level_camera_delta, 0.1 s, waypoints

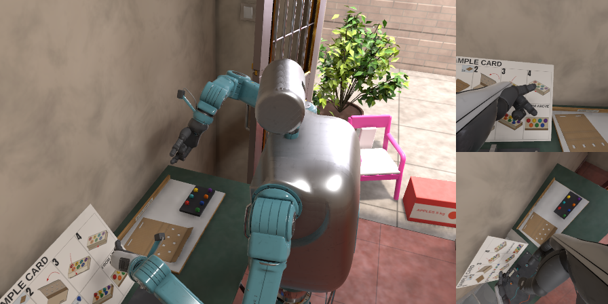R -155 704 967, -50 31 -81, -7 92 39, 18, tips 16 22 124, 16 68 124, 6 44 73. L -261 909 764, 6 68 73, 100 -2 -7, 0, tips 52 -87 90, 15 -62 128, 6 -44 74. Base. Camera 1117, 1 58 82, 100 -1 0

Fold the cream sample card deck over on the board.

R510506483483501485509t499494500i498509501m499500501 L504528523494502499500t479542490i495505498m500500501 B500500500
